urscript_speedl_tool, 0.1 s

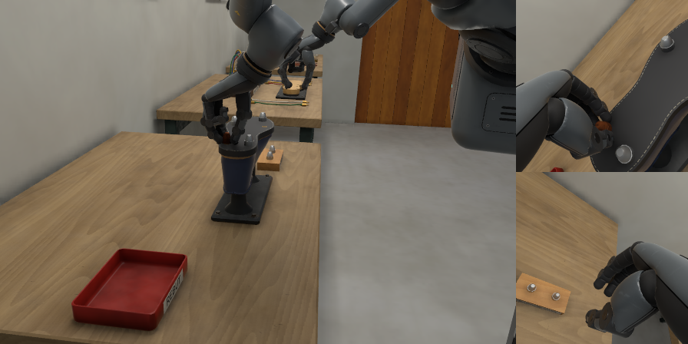R 110 198 1268, 0 100 0, -93 0 36, 29, tips 17 24 124, 26 69 125, 6 69 125, -13 40 67. L -52 241 870, 1 100 1, 91 0 -42, 10, tips 16 -34 123, 25 -60 124, 6 -61 124, -13 -40 61. Base. Camera 416, 1 34 94, 100 -2 0

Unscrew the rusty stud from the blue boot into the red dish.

speedl(in_tool([0.000, 0.000, 0.000, 0.00, 0.00, 0.00]), a=5) # right
rq_move(177) # right
set_thumb([0.000, 0.000, 0.000]) # right
set_index([0.000, 0.000, 0.000]) # right
set_middle([0.000, 0.000, 0.000]) # right
set_ring([0.000, 0.000, 0.000]) # right
speedl(in_tool([0.005, -0.004, -0.010, -0.01, 0.05, -2.08]), a=5) # left
rq_move(255) # left
set_thumb([0.000, 0.000, 0.000]) # left
set_index([0.000, 0.000, 0.000]) # left
set_middle([0.000, 0.000, 0.000]) # left
set_ring([0.000, 0.000, 0.000]) # left
set_base([0.000, 0.000, 0.00])
